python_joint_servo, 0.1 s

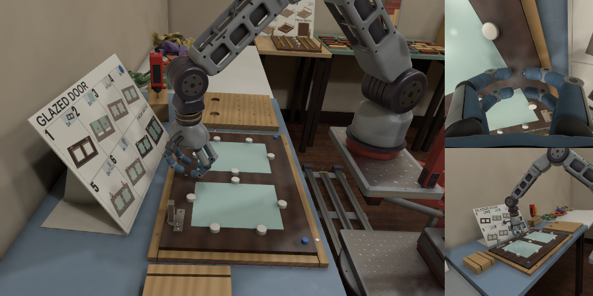R joints -21 40 93 -4 50 46, 853 199 867, -3 -6 -100, 92 -39 -1, 18, tips 18 -17 131, 18 17 130, -18 17 130, -18 -17 130. Torso joints 367. Base. Camera 800 875 1356, -3 -85 -53, -100 0 5
arm.servo_j([-0.365, 0.698, 1.629, -0.063, 0.870, 0.805])
arm.gripper.move(0.018)
arm.move_thumb(0.018, -0.017, 0.131)
arm.move_index(0.018, 0.017, 0.130)
arm.move_middle(-0.018, 0.017, 0.130)
arm.move_ring(-0.018, -0.017, 0.130)
torso.move(0.367)
base.move(0.000, 0.000, 0.000)

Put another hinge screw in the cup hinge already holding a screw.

arm.servo_j([-0.363, 0.685, 1.648, -0.044, 0.834, 0.617])
